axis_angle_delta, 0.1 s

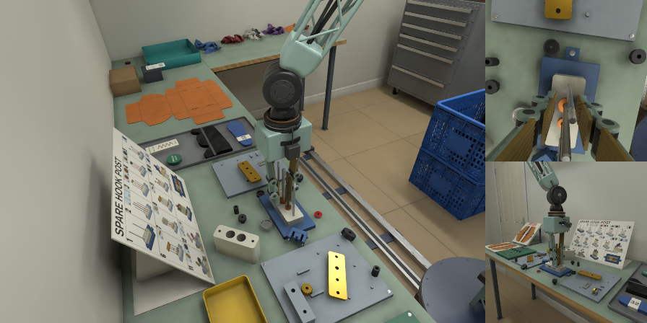R 722 -359 50, 0 0 -100, -100 0 0, 32. Base. Camera 998 182 647, -23 -76 -61, -93 35 -8

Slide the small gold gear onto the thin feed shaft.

position: 0.0 0.0 0.0; rotation: -0.22 -0.97 -0.08 0.1; gripper: 3.7
base: 0.0 0.0 0.0
